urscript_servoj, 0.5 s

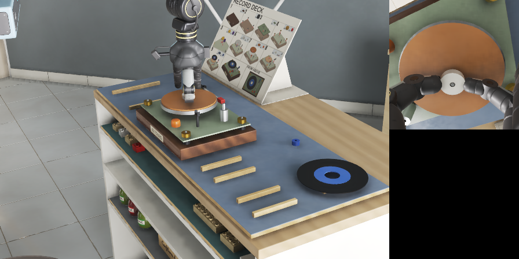R joints 8 53 9 115 -25 14 -58, 627 -1 110, 0 2 -100, 19 98 2, 29, tips 0 -30 157, 30 105 172, 0 23 160, -30 94 176. Torso joints 755. Base. Camera 290 -1661 795, 19 89 -42, 97 -22 -4
servoj([0.1480, 0.9210, 0.1605, 2.0013, -0.4360, 0.2503, -1.0084])
rq_move(206)
set_thumb([0.000, -0.030, 0.157])
set_index([0.030, 0.105, 0.172])
set_middle([0.000, 0.023, 0.160])
set_ring([-0.030, 0.094, 0.176])
set_torso([0.755])
set_base([0.000, 0.000, 0.0000])

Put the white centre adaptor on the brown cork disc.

servoj([0.1463, 0.9288, 0.1571, 1.9979, -0.4385, 0.2446, -1.0067])
rq_move(232)
set_thumb([0.000, -0.024, 0.155])
set_index([0.030, 0.109, 0.169])
set_middle([0.000, 0.013, 0.156])
set_base([0.000, 0.000, -0.0002])
